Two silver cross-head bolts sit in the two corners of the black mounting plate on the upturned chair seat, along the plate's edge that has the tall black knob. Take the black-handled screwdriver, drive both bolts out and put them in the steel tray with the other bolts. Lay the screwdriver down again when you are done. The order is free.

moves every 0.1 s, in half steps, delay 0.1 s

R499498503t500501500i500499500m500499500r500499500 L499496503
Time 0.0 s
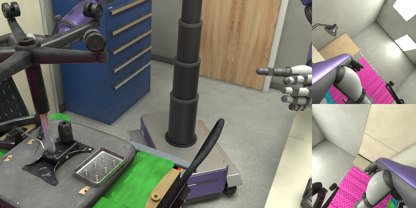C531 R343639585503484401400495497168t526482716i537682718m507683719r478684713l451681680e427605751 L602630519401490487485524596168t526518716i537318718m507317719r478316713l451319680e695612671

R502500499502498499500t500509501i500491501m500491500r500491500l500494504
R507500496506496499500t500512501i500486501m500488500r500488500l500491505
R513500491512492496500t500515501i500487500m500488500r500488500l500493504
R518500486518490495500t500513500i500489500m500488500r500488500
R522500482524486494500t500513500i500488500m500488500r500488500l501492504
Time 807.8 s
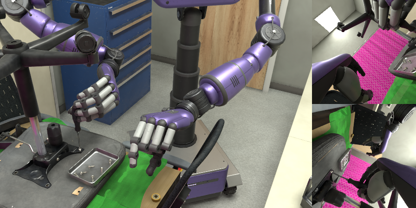C531 R427673519438520424576493436026t525555718i537606719m507608719r479602713l452606691e344590620 L490689467468566432553572545045t527467718i527368720m511424630r483430616l463432604e618629611

R481502508502452499500
R479502507503450501500
R479502507503450501500
R478502505503452501500
R478502501501452502500
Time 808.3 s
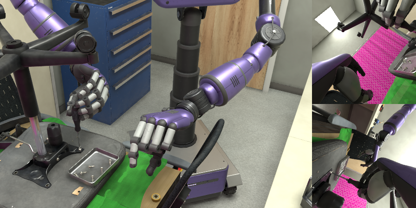C531 R427673520480520404597493478026t525555718i537606719m507608719r479602713l452606691e341556622 L490689467468566432553572545045t527467718i527368720m511424630r483430616l463432604e618629611

R478502498501452502500t504528492i499483494m500490496
R478502498501454502500e506476490
R479502495502456504500e508492482
R483502493501456502500e505510484
R485504492501458502500e500528491
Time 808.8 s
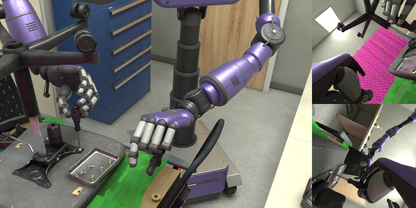C531 R425673520525521405597493525026t525555718i537606719m507608719r479602713l452606691e343546619 L490689468468566432553572545045t527467718i527368720m511424630r483430616l463432604e618629611

R486504494501464502500e494540501
R489500497499476503500e496536497
R495492498499492503500e500518496
R501488502501506502500e500502500
R506484503500516500500
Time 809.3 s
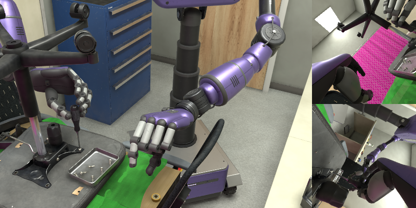C531 R424673519548521415588493548026t526555718i537606719m507608719r479602713l452606691e343548618 L490690467469566432553572545045t527467718i527368720m511424630r483430616l463432604e618629610

R508488507498526501500
R512494510498540501500
R517496511499548498500
R518496513499548498500
R517498511500546500500
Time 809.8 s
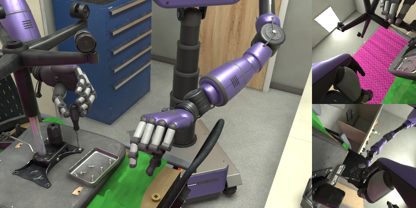C531 R424671519517521404599494516026t526555718i537606719m507608719r479602713l452606691e343544621 L490689467468566432553572545045t527467718i527368720m511424630r483430616l463432604e618629611

R518498508500546500500
R519498506499546498500
R519496506499546498500
R520496503499546498500
R518496500499544498500
